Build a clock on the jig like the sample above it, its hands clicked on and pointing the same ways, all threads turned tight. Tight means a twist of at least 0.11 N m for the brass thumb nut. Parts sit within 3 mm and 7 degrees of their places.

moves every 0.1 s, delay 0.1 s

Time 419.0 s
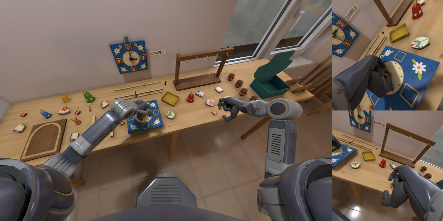C555 R568624334466594499482494598019t517523607i517571607m506543574r491540566l479539559e590624247 L469650348499600499458499409008t518469606i518437607m506456567r490460560l479460554e402610270 E500555

L499501501500547499500m500500497l500499498
L500501501500546500500t499491497m500499498r500499498
L500501501500546500500
L500501501500550499500m500499499r499499499l500499499
L501500501500554499500t499492497i501508497
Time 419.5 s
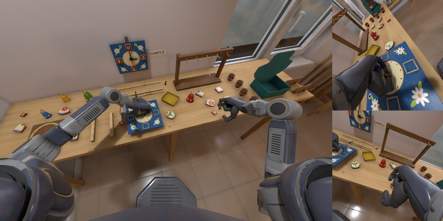C555 R568624334466594499482494598019t517523607i517571607m506543574r491540566l479539559e590624247 L468650348499600500403499475008t519469606i518437607m506456564r490459557l479459552e400598284 E500555

L501500501500555499500t499497499i500503499r500499500
L502500501500554499500t500501500i500499500r501501500l500501501e534477546
L502500501500537500500t500502500i500498500m500501501
L502499500500515500500t500503500
Lt500502500
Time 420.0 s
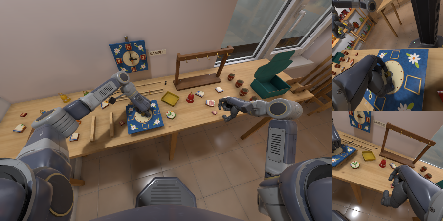C555 R568624334466594499482494598019t517523607i517571607m506543574r491540566l479539559e590624246 L469650348500600500415499553010t519470606i518436607m506455563r491459557l478459552e411590300 E500555

Lr500500501
Lt499500500m500500505r500501504l501501503
Li499499500m500500506
Lm500501507r499500506
Lm500500506r499500505l500500502
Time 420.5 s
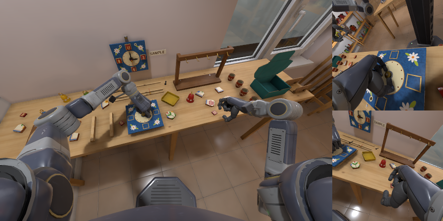C555 R568624334466594499482494598019t517523607i517571607m506543574r491540566l479539559e590624247 L469650348500600500417500556011t518472606i518435607m507456568r491460560l479460554e412590301 E500555

Lt499501500
Lr500500502l500500502
Lr500500502l500500502
hold
Ll500500502
L499500499500492500500
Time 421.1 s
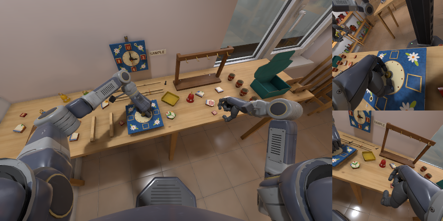C555 R568624334466594499482494598019t517523607i517571607m506543574r491540566l479539559e590624246 L469650348500600500417500556013t517473606i517434607m507456574r490460566l478460558e412590301 E500555

L499500499500471500500
L498500499500453500500e470517464
L497499499500446500500
L498499498500446500500
L500499498500449500500e490525460
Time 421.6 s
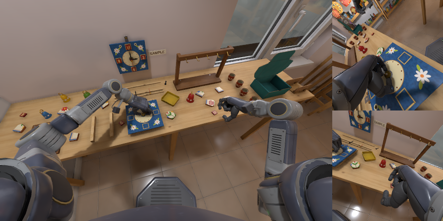C555 R568624334466594499482494598019t517523607i517571607m506543574r491540566l479539559e590624247 L468650349499600499401499488013t517473606i517434607m507456574r490460566l478460559e401596288 E500555

L500499498500452500500
L500499499500452500500
L500500499501452500500e514526478
L500500499501450500500
L499499499500447500500
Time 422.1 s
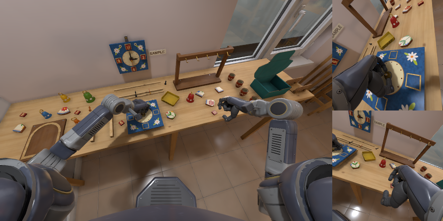C555 R568624334466594499482494598019t517523607i517571607m506543574r491540566l479539559e590623247 L469650348500600500449500414013t517473606i517434607m507456574r490460566l478460559e401609270 E500555

L499499499500445501500
L499501498500445501500t500499501i500501501e541517515
L499502497499444501500t500495501i500504501
L499501498499445501500t500499500i500501500e537500535
L500501498499461502500t501496498i501503498m500500499r500500498l501500499
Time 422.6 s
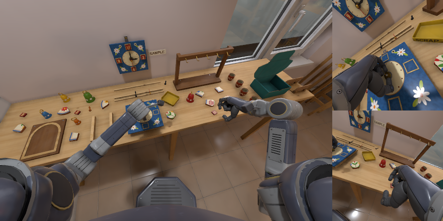C555 R568624334466594499482494598019t517523607i517571607m506543574r491540566l479539559e590623247 L468650348502600500548499412010t517471607i517436608m507456574r490460566l478460559e421622273 E500555

L500500498500483502500t501494497i501506497m500500497r500500497l501500498
L499500498500512501500t501492497i502508497l501500497
L498500499499539500500t500494498i501506498m500500497r500500497e475502475
L498500499499552500500t500493497i501507497m500500497r500500497l501500498e466498470
L499500500500555500500t500491496i501508496m500500497r500500497l500500498
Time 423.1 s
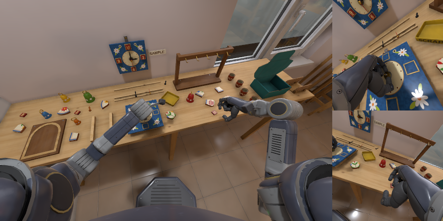C555 R568624334466594499482494598019t517523607i517571607m506543574r491540566l479539559e590624247 L468650348500600499527499404007t518469606i518437607m507456570r490460562l479460556e419621271 E500555

L499500500500556500500m500500497r500500497l500500498e460484486
L499500500500556500500m500500497r500500497l500500498
L499501501500554499500t500492497m500500497l500499498
L499501501500550499500i501507497m500500497r500499498l500499498
L499501501500548499500r500499498l500499498
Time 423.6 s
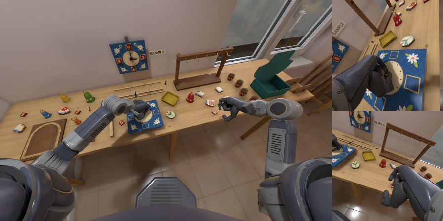C555 R568624334466594499482494598019t517523607i517571607m506543574r491540566l479539559e590623247 L469650348500600499439499420007t518469606i518437607m507456565r490460559l479460553e403611270 E500555

L499501501500548499500m500499498
L500501502500549499500r500499499l500499499
L500500502500552499500t500493497
L501500502500554499500t500495498i501505498
L501500501500555499500t499498499i500502499e530478547
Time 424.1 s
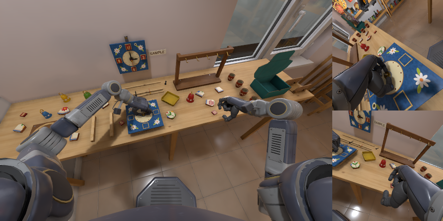C555 R568624334466594499482494598019t517523607i517571607m506543574r491540566l479539559e590623247 L469650348499600500401499512008t519469606i518437607m507455563r490459557l478458551e404597290 E500555

L502500501500551499500t499501500i500499500r500501500l500501500
L502499501500531499500t498503501i500498500
hold
Lt499502500
Li500499500
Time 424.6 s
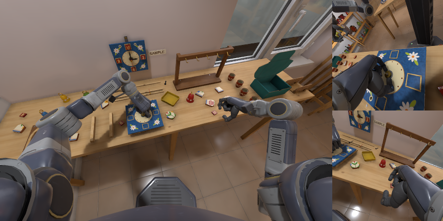C555 R568624334466594499482494598019t517523607i517571607m506543574r491540566l479539559e590623246 L469650348500600500417500556012t518472607i518435607m507455563r491460557l478459551e412591300 E500555

Lm500501505r500500503l501501503
Lm500502507r500501504
Lm500502508r500500506l501501506
Lm500500506
Lm500499504
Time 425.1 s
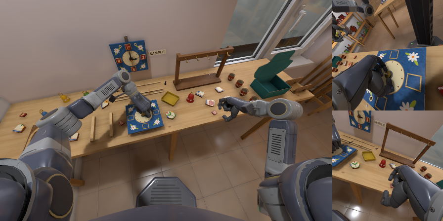C555 R568624334466594499482494598019t517523607i517571607m506543574r491540566l479539559e590624246 L469650348500600500417500556011t518472606i518434607m507458571r491460562l479461556e412591301 E500555

Lr500500502l500500502
Lr500500502l500500502
Lm500500501
Li500499500r499500502
hold
L500499498
L499499498500488500500e490502492
L499500499500468501500
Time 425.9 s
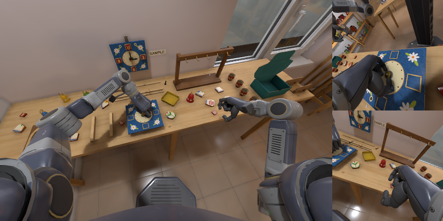C555 R568624334466594499482494598019t517523607i517571607m506543574r491540566l479539559e590624246 L469650348500600500413500550012t518472606i518433607m507457574r490460566l479461559e410592299 E500555

L498500499500456500500
L498499499501452500500e475518461
L499499499501452500500
L500499498500452500500
L500499498500452500500e490512471
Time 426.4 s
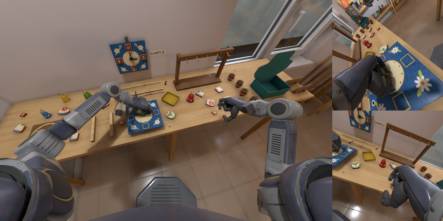C555 R568624334466594499482494598019t517523607i517571607m506543574r491540566l479539559e590624247 L469650348499600500406499465012t518472606i518433607m507457574r490460566l479461559e399601280 E500555

L500499499500453500500
L500500499500454499500
L499500498500453500500
L499499498500452500500
L499499499500451501500
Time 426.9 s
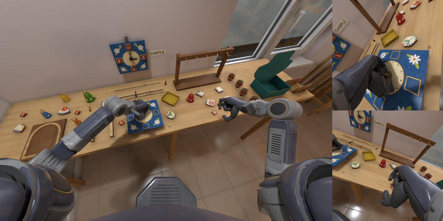C555 R568624334466594499482494598019t517523607i517571607m506543574r491540566l479539559e590624247 L469650348501600500468500405012t518472606i518433607m507457574r490460566l479461559e405613269 E500555

L499500499500451501500
L499501499500451501500e537515516
L499501498499451501500
L499501497499452501500e534501531
L500501497499463501500
